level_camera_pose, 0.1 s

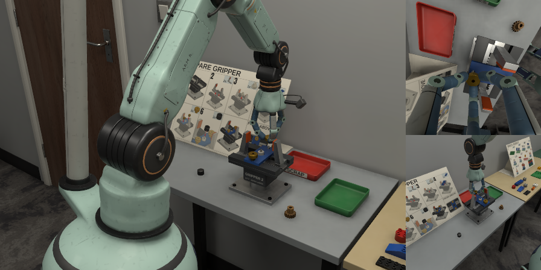R 174 620 1234, 0 100 0, -81 0 -59, 21, tips 0 -19 146, 17 10 146, -14 8 146. Base. Camera 1562, -1 44 90, 100 3 0
R543655559500600500419500441021t500500500i500500500m500500500 B500500500

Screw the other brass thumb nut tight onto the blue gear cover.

R543655559501600500419501441006t500512495i487490493m512493494
